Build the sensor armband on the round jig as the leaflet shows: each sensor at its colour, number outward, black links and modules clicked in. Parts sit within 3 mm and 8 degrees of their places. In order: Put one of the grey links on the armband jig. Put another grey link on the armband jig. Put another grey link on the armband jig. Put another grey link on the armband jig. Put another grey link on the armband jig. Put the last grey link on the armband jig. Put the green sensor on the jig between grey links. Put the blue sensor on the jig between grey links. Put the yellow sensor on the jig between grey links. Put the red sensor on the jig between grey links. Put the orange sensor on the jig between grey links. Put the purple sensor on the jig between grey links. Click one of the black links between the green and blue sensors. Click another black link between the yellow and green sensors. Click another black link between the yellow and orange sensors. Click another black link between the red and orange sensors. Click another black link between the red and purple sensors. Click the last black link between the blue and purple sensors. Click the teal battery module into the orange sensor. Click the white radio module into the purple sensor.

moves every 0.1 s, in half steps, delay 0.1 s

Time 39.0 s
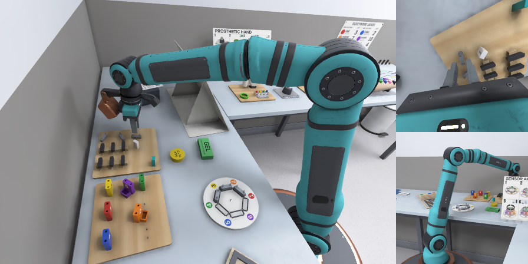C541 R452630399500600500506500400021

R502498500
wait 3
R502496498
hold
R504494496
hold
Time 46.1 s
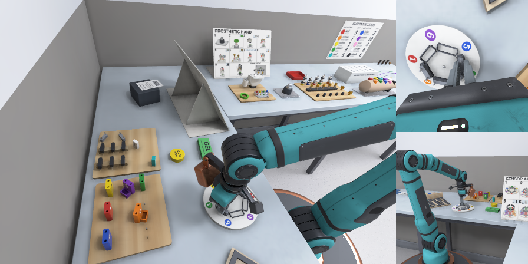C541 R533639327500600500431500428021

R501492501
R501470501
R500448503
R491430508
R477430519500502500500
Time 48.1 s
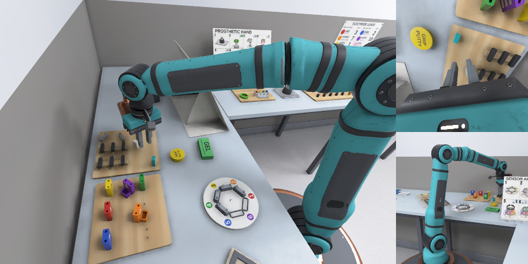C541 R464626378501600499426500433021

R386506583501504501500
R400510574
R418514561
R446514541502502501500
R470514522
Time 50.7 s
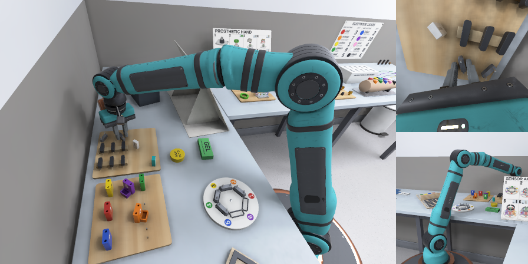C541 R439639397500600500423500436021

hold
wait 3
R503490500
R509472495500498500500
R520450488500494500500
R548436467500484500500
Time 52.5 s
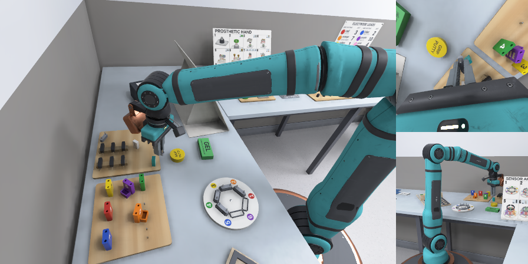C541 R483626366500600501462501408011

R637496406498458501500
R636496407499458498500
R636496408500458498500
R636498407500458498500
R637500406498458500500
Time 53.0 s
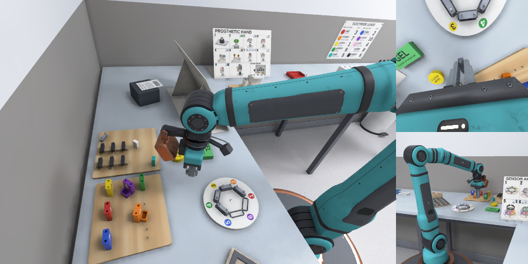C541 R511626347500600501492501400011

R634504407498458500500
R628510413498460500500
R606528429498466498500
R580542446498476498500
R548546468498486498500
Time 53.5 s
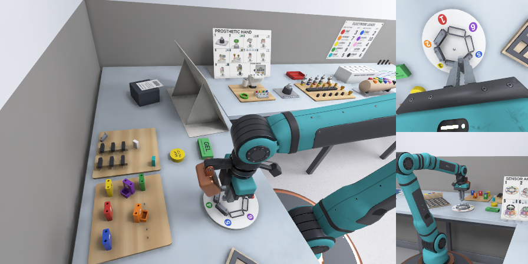C541 R538628328499600501521501402011

R523536483
R507522496498498499500
hold
R500504500
hold
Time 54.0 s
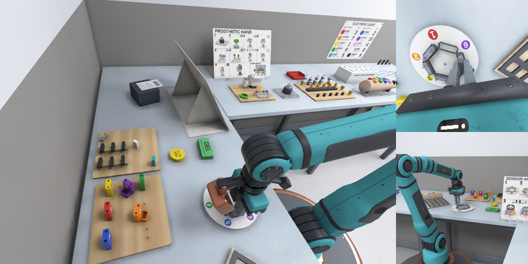C541 R544635324500600500528500404011

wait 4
R501498502
hold
R499500502
hold
hold
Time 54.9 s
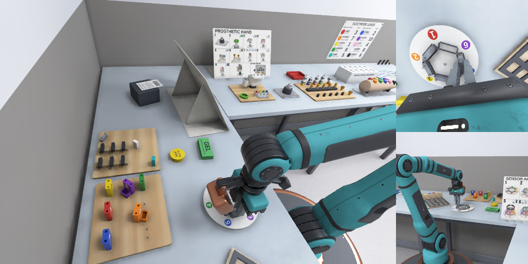C541 R544635324500600500528500404011

hold
hold
R501506502
R503514503
R503520503
R502518501
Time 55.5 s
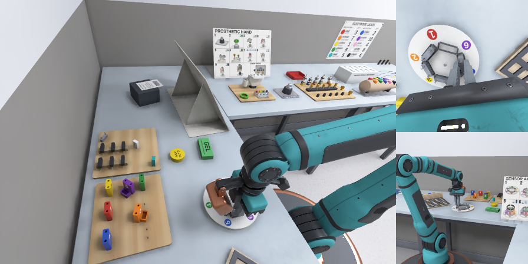C541 R544637324500600500528500404011

R502512501
hold
hold
R502502501500500500514
R502498501500500500510
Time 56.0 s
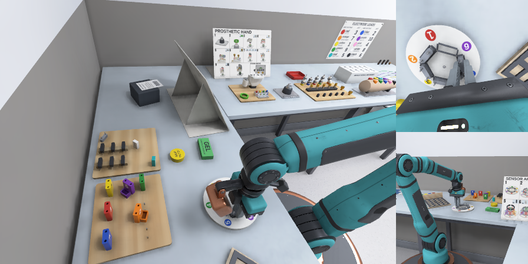C541 R544639324500600500528500404011

hold
R500490500
R500470500
R498448501500502500500
R485434510500508500500
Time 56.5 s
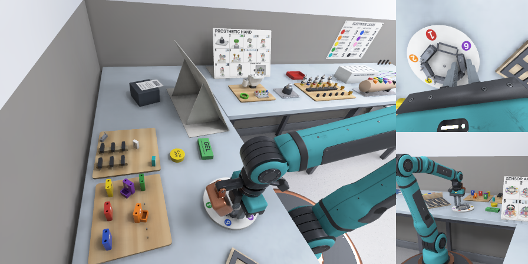C541 R544637324500600500528500404021

R464438523500518500500
R428458544500536500500
R394478565500552500500
R369494579501564496500
R360500585501568492500
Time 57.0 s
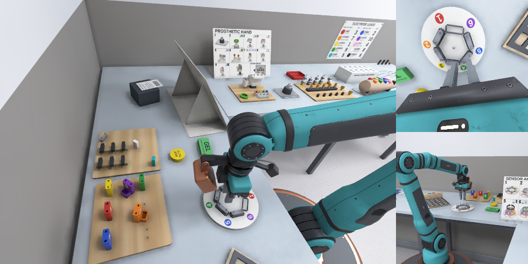C541 R531627332500600500506500400021

R359500586500568490500
R359500585499568488500
R359500584495568487500
R360500583494570485500
R358500582492570486500
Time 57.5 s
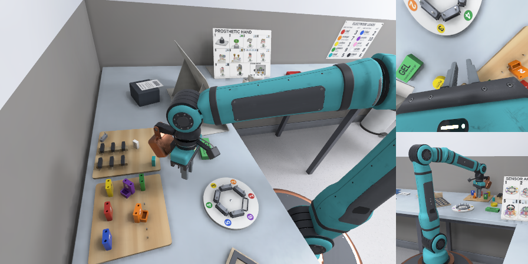C541 R501627349508600495457499410021

R360498582493570488500
R358498580492568488500
R358498580489568491500
R357498579487568490500
R358496579488568493500
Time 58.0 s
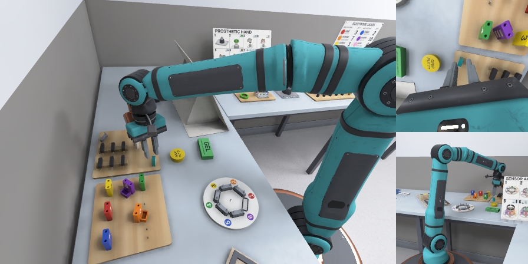C541 R471627367512598483419500442021

R357496579487568494500
R357498578486568497500
R358500578489568500500
R363502576494564500500
R377504566498558502500
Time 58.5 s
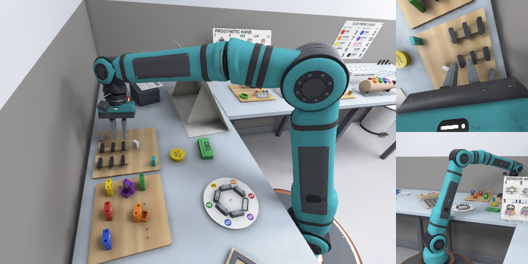C541 R441627384504595470401501488021

R398506557500548502500
R430510539502534502500
R460510523502520502500
R483508508
R494502503500504502500
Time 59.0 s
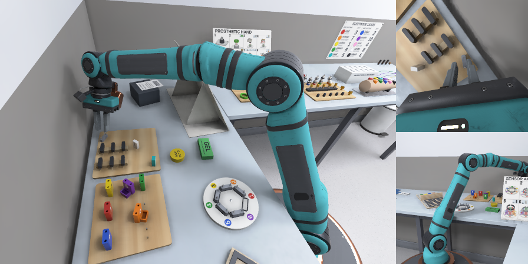C541 R423630394495595470401500517021

hold
hold
R502498500
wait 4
R504494497
hold
hold
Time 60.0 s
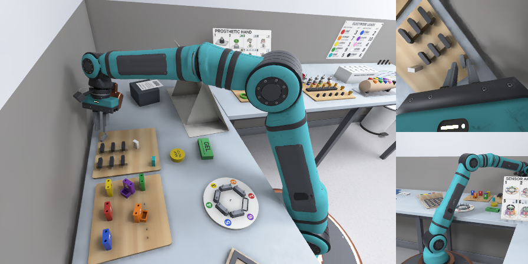C541 R422630394495595470402500518021

hold
hold
R502518500500502500500
R502536500
R502548500
R502540500
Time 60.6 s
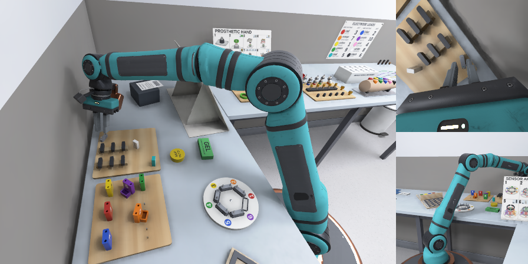C541 R422632394494595470402500518021

R504522499
R504510499
hold
R502498500500500500479
hold
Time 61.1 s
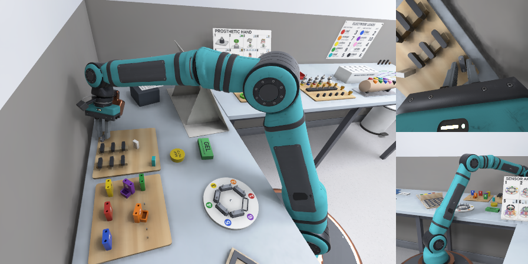C541 R422638394494595470402500518021

hold
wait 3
R504492497
R509472494
R522450490
R554434476
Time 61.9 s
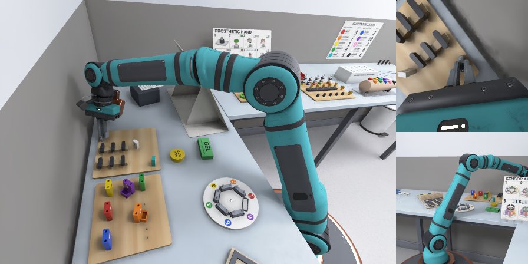C541 R423637393495595469402500518011

R590434459500502500500
R619446443
R634462436
R642480433
R646490432500502500500
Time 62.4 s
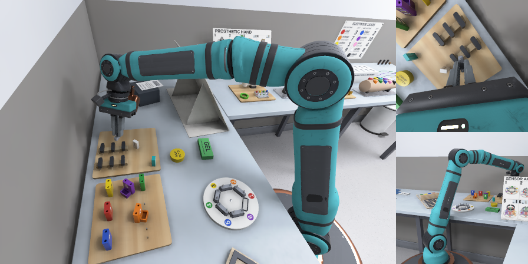C541 R446626382494595470402500520011

R651494431
R653496430
R653496429
R651498429500502498500
R651496429
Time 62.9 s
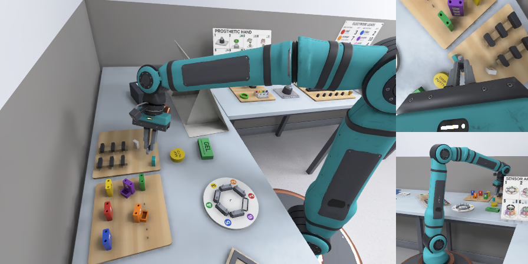C541 R474625369493595470402499521011

R652498429
R652496429
R652498429
R650496429500502500500
R650498429
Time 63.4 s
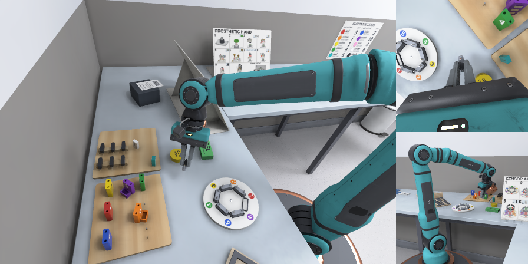C541 R506625354493595470402500522011

R648498430
R646502431
R642508433500502498500
R635518437
R617530447
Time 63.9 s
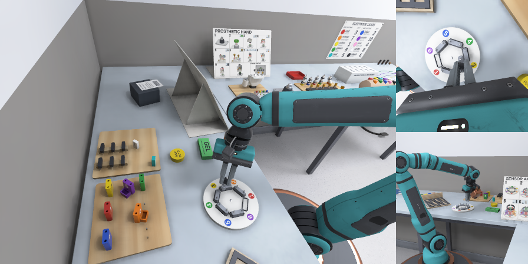C541 R536626340492595470403500524011

R592538457
R559538473
R530532486
R510520498
R502510501
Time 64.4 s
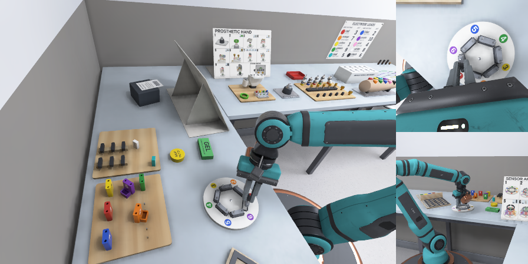C541 R552634332493595470403500524011

R500502502
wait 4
R499500502
hold
hold
hold
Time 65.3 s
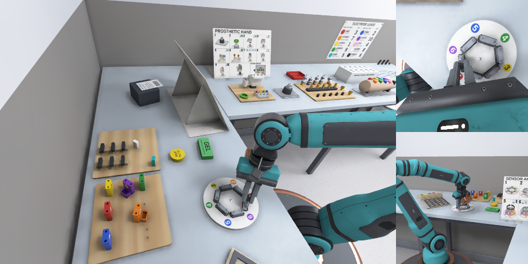C541 R552635333493595470403500524011

R500508500
R500516500
R500522500
R500520502
hold
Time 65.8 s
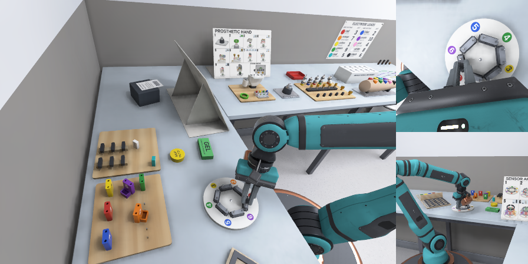C541 R552637332493595470403500524011

hold
hold
R500502502500500500514
R500500500500500500510
R500498500
R500490500
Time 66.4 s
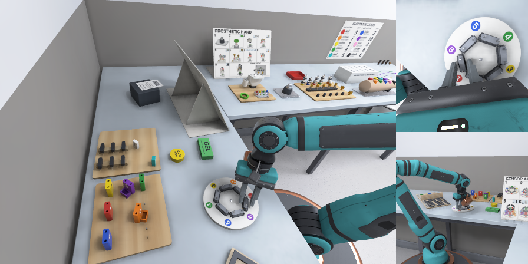C541 R552638333493595470403500524021

R502470501
R499448502
R478430503500496500500
R450428506500490500500
R408448512504482499500
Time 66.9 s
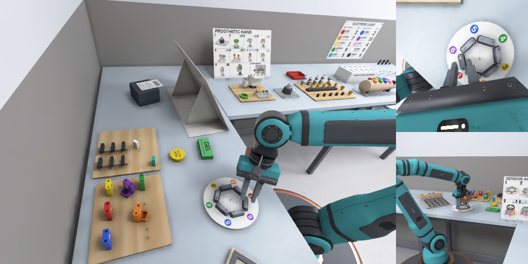C541 R551631333493595470403500524021

R374472516508476498500
R351490519514472497500
R343498521520470499500
R342500524524472499500
R343500523526472500500
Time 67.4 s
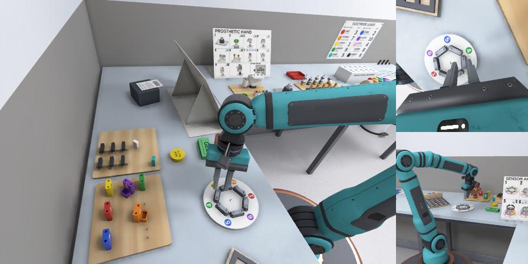C541 R526625336499597476400501507021

R343500524526472501500
R344500522526472504500
R349500522524472505500
R353502520520474506500
R370502518512476504500
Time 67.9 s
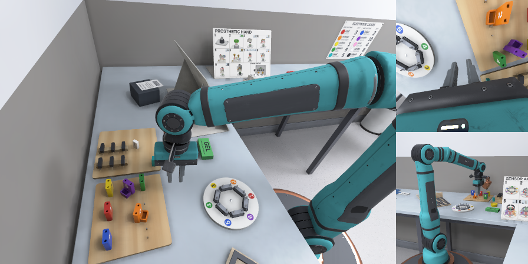C541 R493625341501600495401501486021

R392504513506480503500
R427504509502486502500
R458506504
R481504501499496502500
R494502500
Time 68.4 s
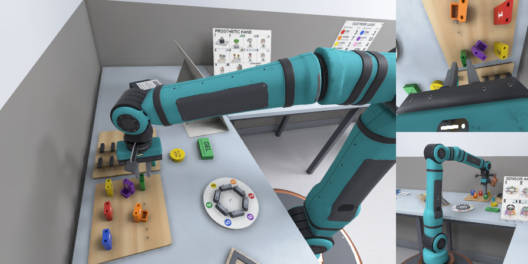C541 R471626343500600500404500473021

hold
hold
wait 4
R505496497
hold
hold
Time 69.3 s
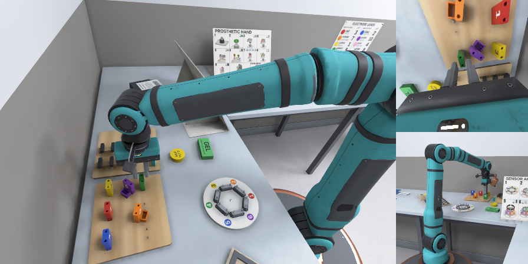C541 R470627344500600500404500472021

hold
hold
R502516501
R502532501
R502540501
R502532499
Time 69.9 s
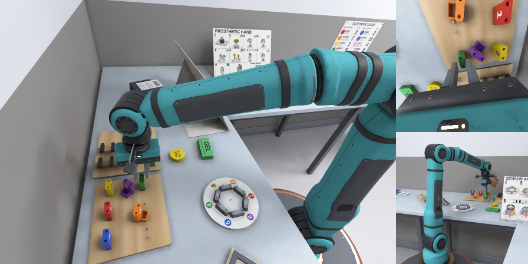C541 R470630344500600500404500472021

R502518499
R502508499
hold
R502500499500498500479
hold
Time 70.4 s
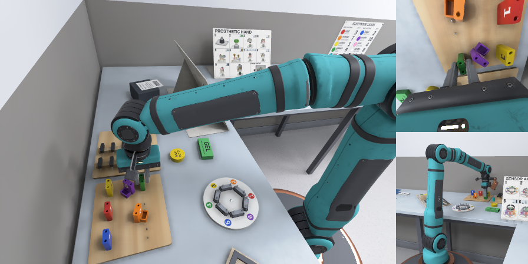C541 R470634343500600500404500472021

hold
hold
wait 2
R502492499
R502470499
R507444498500494500500
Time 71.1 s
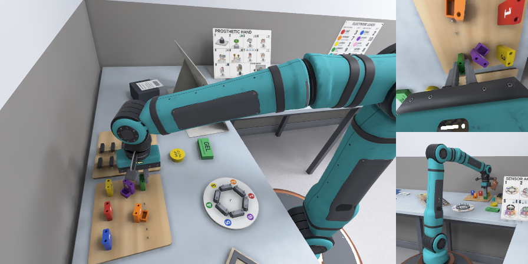C541 R470634343500600500404500471014

R522422496502470501500
R540418493502442501500
R562438487500410500500
R577462485500390500500
R583486484500378500500
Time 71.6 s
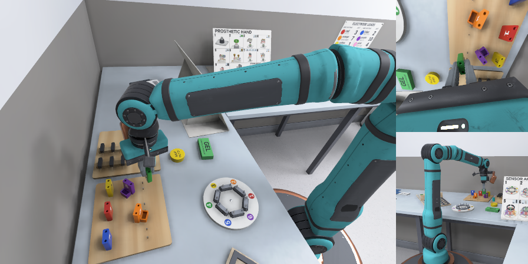C541 R477620342500600500420500440014

R587494484500372500500
R586496484500372500500
R588496483499370498500
R587496484500372500500
R587498482500372500500
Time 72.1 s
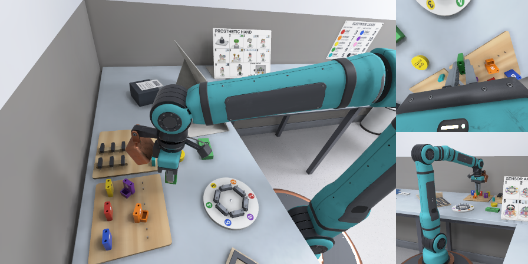C541 R496619338500600500510500401014

R588498483500372500500
R589498482499370498500
R587498484499370497500
R586498484498372499500
R585500485500372500500
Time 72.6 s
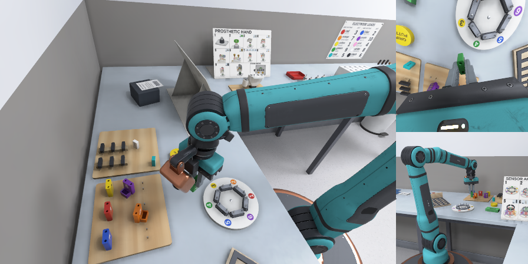C541 R513619335500600500582500442014

R583502484500376500500
R574514487500390500500
R561526489500410498500
R540532493500442498500
R521530497500470498500
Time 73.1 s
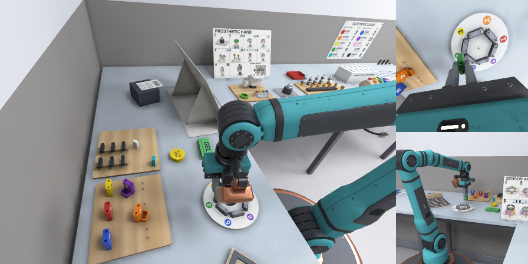C541 R528622332500600500598500519014

R508520500500490500500
hold
R502502501
hold
hold
hold
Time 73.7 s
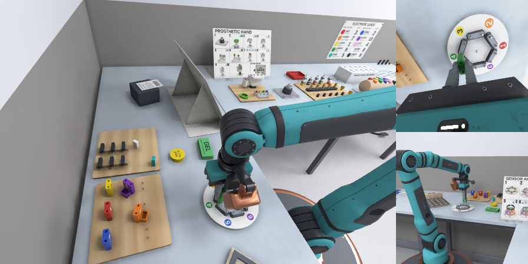C541 R530626332500600500596500527014

hold
R501498502
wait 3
R502508501
R502520501
R504528501
R502526501
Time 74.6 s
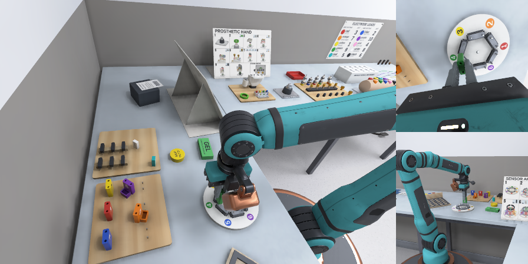C541 R530629332500600500596500527014

R502516501
R502506501
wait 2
R502500501500500500515
R502498501500500500510
hold
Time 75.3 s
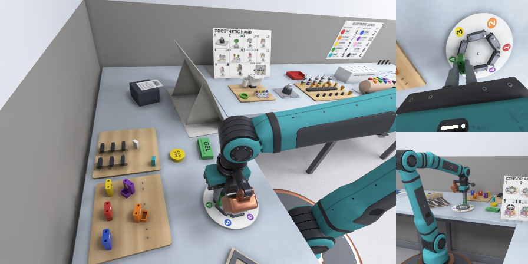C541 R530631332500600500596500527017

R502490501
R502470501
R500448500
R494440498
R481450493
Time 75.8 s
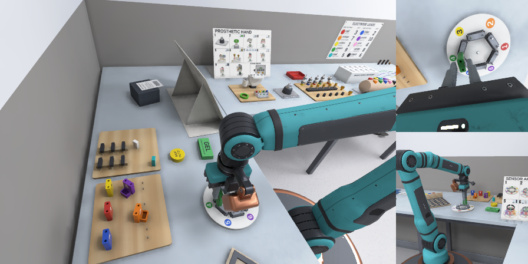C541 R530627332500600500596500527024

R448468477
R413486461500498500500
R378496447
R359500439
R350498434
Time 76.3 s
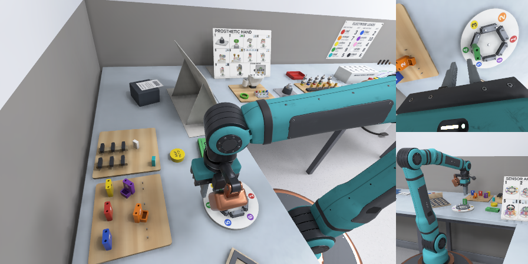C541 R517620327500600501596500528024

R349498433
R349498433498498501500
R349498433
R349500433
R354504436
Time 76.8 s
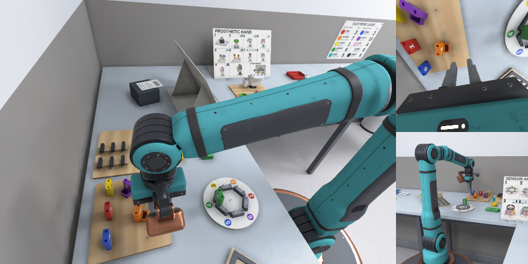C541 R485621313500600500596499529024

R371514443499498502500
R395524454
R434528470
R467526484
R491516495
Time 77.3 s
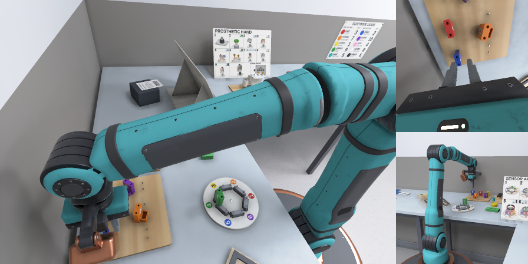C541 R458625301500600500596500530024

R498508499
R500502500500500500500
hold
hold
hold
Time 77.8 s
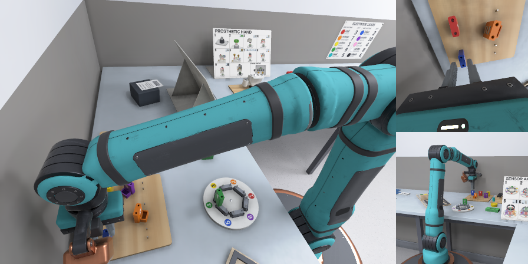C541 R458627301500600500596500530024

R502516501500502500500
R502532501500504500500
R502540501
R502532501
R502518499
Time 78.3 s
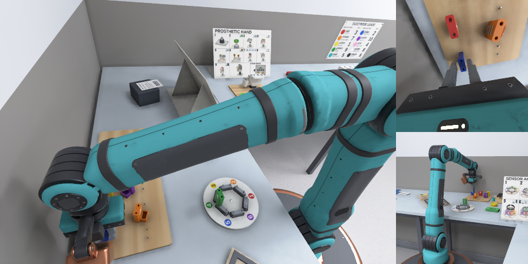C541 R458632301501600500596500528024

R504510499
hold
R502498501500500500476
hold
hold
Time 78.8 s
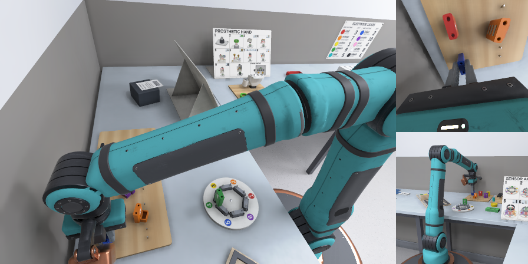C541 R458634301500600500596500528014

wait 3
R502492499
R504470499
R508440500499504502500
R527410508499518502500
R554398515500538500500
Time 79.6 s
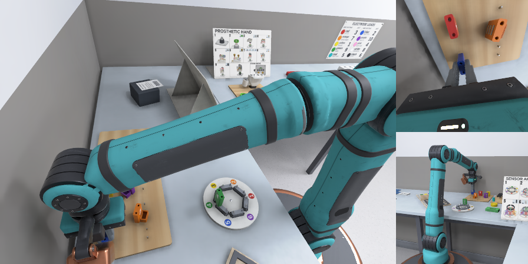C541 R458631301500600500596500528014

R594418527500570500500
R630448536500594500500
R653478543500612500500
R663490547500620500500
R664496547500622498500
